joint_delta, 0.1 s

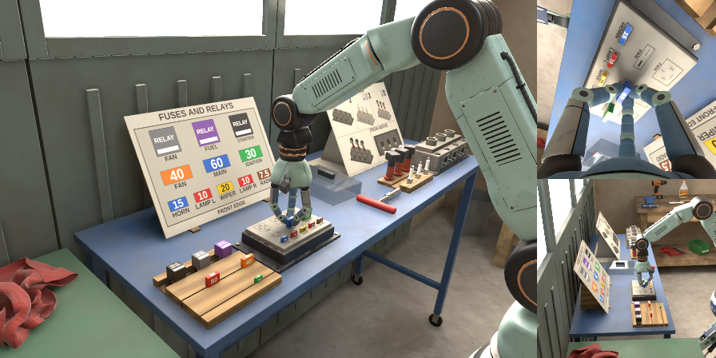R joints 14 18 98 3 55 -2, 449 -116 65, -3 1 -100, 97 -24 -4, 3, tips 0 -13 145, 5 5 145, -5 5 143. Torso joints 186. Base. Camera 107 652 507, 43 -82 -38, -88 -48 4

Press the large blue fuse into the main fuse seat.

R499515505501481499525t500526484i471481471m527482475
